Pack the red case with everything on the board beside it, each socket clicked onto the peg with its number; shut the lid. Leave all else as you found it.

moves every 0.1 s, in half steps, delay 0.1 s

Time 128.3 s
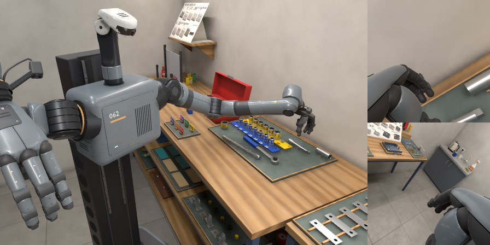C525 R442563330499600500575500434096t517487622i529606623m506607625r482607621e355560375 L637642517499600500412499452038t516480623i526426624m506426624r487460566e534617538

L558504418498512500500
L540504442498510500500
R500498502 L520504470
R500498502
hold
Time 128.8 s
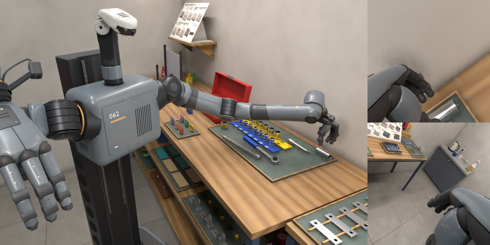C525 R442563330499600500575500434096t517487622i529606623m506607625r482607621e355560375 L651643498497600499408497460038t516480623i526426624m506426624r487460566e545611520

hold
hold
L500500498
L500514498500500498500
L502536496502500496500
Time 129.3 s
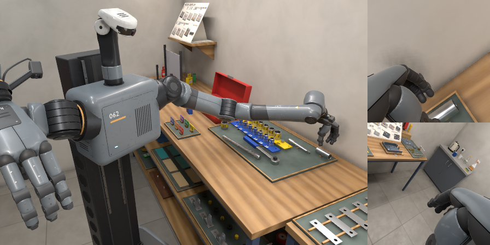C525 R442563330500600500575500434096t517487622i529606623m506607625r482607621e355560375 L651644498498600499408498460038t516480623i526426624m506426624r487460566e545612520

L502554496502500496500t501495500i500504500m500504500
R500500500 L500558498
L498546500t500495500i500504500m500504500
Lt500497500i500504500m500504500
Lt500497500i500504500m500499500
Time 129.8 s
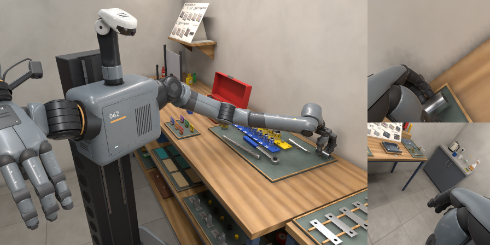C525 R442563330499600500575500434096t517487622i529606623m506607625r482607621e355560375 L651656497500600500408500460029t517475623i526430624m506430624r487460566e543616520

L500500500t500497500i500504500
L500500500t500497500i500502500
Lt500496499i500502499m500504499
Lt502486496i499508498m500509498r500500498
Lt503476492i499513496m500513496r500500497
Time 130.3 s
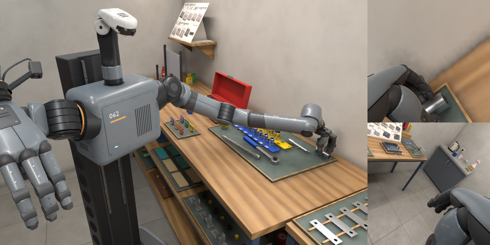C525 R442563330499600500575500434096t517487622i529606623m506607625r482607621e355560375 L651656497500600500408500460024t517472623i525432624m506432624r487460566e543616520

Lt503475491i499514496m500512496
Lt503475491i499515496m500512496r500500497
Lt503475491r500500497
Lr500500497
Lr500500497
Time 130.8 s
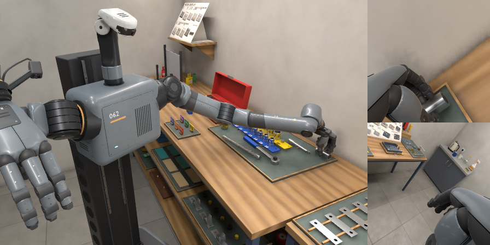C525 R442563330499600500575500434096t517487622i529606623m506607625r482607621e355560375 L651656497500600500408500460022t517471623i525433625m506433624r487460561e543616520

hold
L500498502r500499497
hold
hold
Lr500499499
L500494500
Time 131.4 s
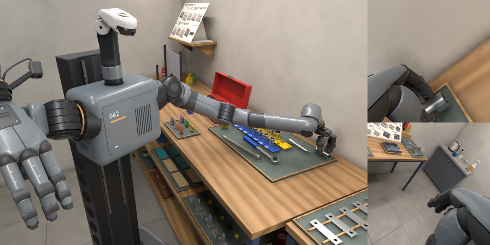C525 R442563330499600500575500434096t517487622i529606623m506607625r482607621e355560375 L651656498500600500408500460022t517471623i525433625m506433624r487459557e543616520

L500472500
L496446500
L472426504502502498500
L440418510e480500560
L406438518e460514578
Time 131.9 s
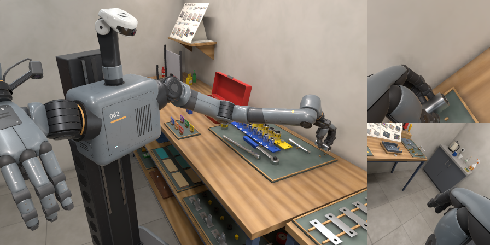C525 R442563330499600500575501434096t517487622i529606623m506607625r482607621e355560375 L647644498501600500408501461022t517471623i525433625m506433624r487458557e543615523

L384466522e442528582
L376482524
L382486522
L404488514
L432492510
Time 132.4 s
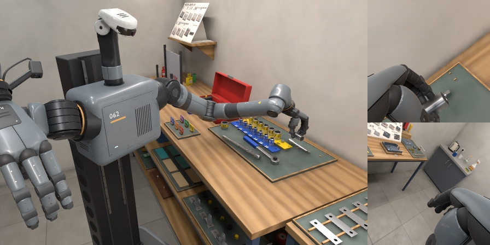C525 R442562330499600500575500434096t517487622i529606623m506607625r482607621e355560375 L615635504502600500408502461022t517471623i525433625m506433624r487458557e524623545

L464496506
hold
hold
L500500500502500502500
hold
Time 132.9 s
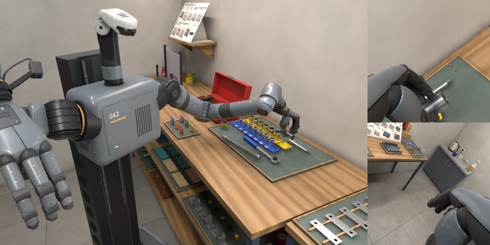C525 R442563330499600500575500434096t517487622i529606623m506607625r482607621e355560375 L611635504501600500408501460022t517471623i525433625m506433624r487458557e522624546

hold
B500500501
B499500509
B496500522
L500500504 B494500539
R502498504 B492500553
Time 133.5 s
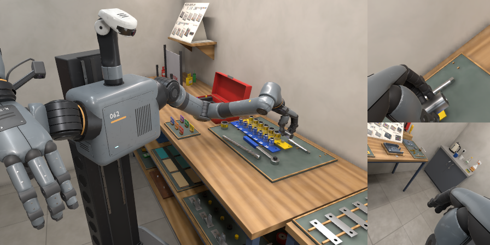C525 R445563330500600500576500436096t517487622i529606623m506607625r482607621e357560374 L609635509500600501409501458022t517471623i525433625m506433624r487458557e520624549

B490499564
L500500502498500500500 B489499570
L498498502 B489499573
B489499571
L498498500 B489499567
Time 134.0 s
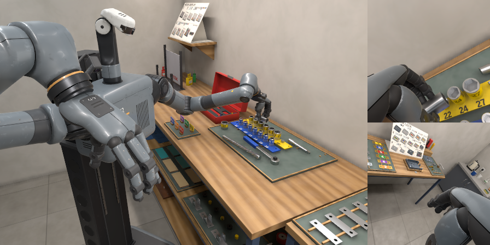C525 R474563341499600500589500455096t517487622i529606623m506607625r482607621e378560363 L592635554500600500421500438022t517471623i525433625m506433624r487458557e496624571

B490499559
B492500549
L500498498 B495500534
L502498496 B497500519
R500502496 L504498494
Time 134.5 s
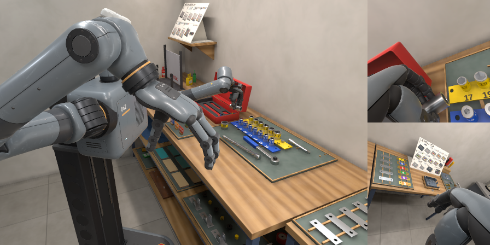C525 R496562356500600500597500474096t517487622i529606623m506607625r482607621e398560357 L568635588500600500436500423022t517471623i525433625m506433624r487458557e471624585

R498500496
L500498498
R498500500
hold
hold
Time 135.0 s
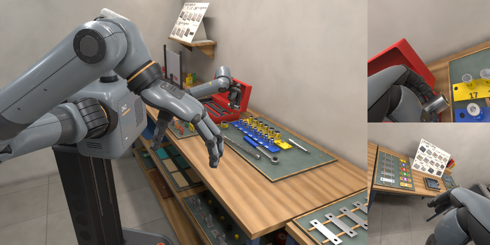C525 R497563356500600500597500475096t517487622i529606623m506607625r482607621e399560357 L567635589500600500436500423022t517471623i525433625m506433624r487458557e470624585

hold
L494506520504508494500
L488514544508520488500
L478524572512530484500
L474528592516538478500
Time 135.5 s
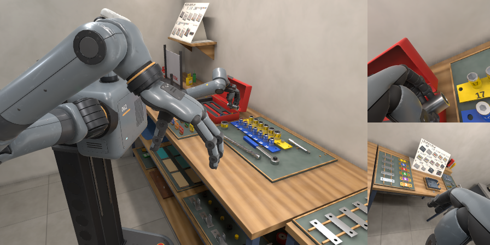C525 R497563356499600500597500475096t517487622i529606623m506607625r482607621e399560357 L566637595506600504429507430022t517471623i525433625m506433624r487458557e464625586

L472530602518544474500
L470530600520544474500e400496500
L476524582516534478500e426488502
L482518558512522484500
L492508530506512492500
